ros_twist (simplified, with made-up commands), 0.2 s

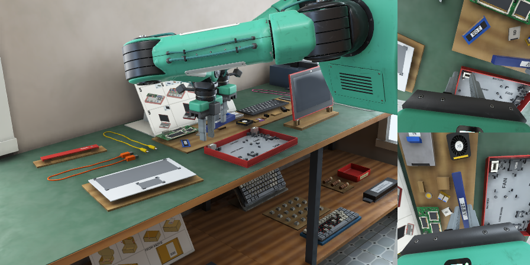R 603 50 71, 0 0 -100, -98 -18 0, 18. L 527 183 63, 0 0 -100, 12 -99 0, 29. Base. Camera -519 1151 582, 70 -63 -34, -67 -74 -3

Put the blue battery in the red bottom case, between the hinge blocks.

right_twist: {linear: {x: -0.033, y: 0.004, z: 0.030}, angular: {x: 0.01, y: 0.00, z: 1.25}}
right_gripper: {position: 0.012}
left_twist: {linear: {x: 0.070, y: 0.161, z: -0.002}, angular: {x: -0.01, y: 0.04, z: 0.83}}
left_gripper: {position: 0.029}
cmd_vel: {linear: {x: 0.000, y: 0.000}, angular: {z: 0.00}}
